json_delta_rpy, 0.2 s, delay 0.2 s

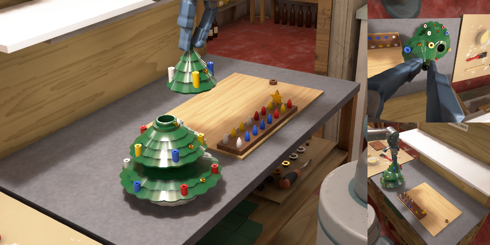R 430 224 331, 2 24 -97, 9 97 24, 15. Camera -447 891 690, 72 -53 -45, -61 -79 -6

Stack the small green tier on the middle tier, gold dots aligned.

{"arm": {"position": {"x": -7.2, "y": 30.6, "z": -11.5}, "rotation": {"roll": -0.1, "pitch": 0.0, "yaw": -3.0}, "grip": 0.00}}
